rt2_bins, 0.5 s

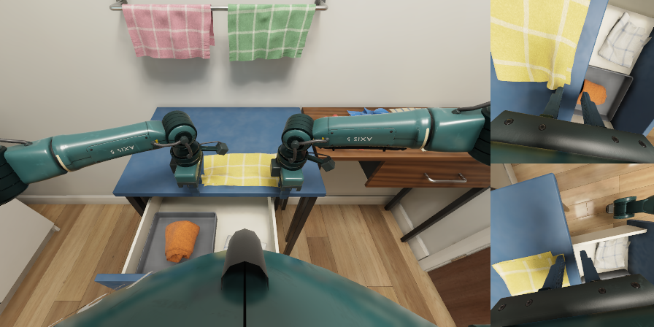R 439 -108 188, 1 2 -100, -100 0 -1, 30. L 450 138 188, 1 0 -100, -100 -1 -1, 34. Base. Head 0 48. Camera 108 0 666, 67 0 -74, 0 -100 0

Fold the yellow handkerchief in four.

0 129 126 128 128 128 128 185 125 127 128 128 128 128 176 128 128 128 128 128
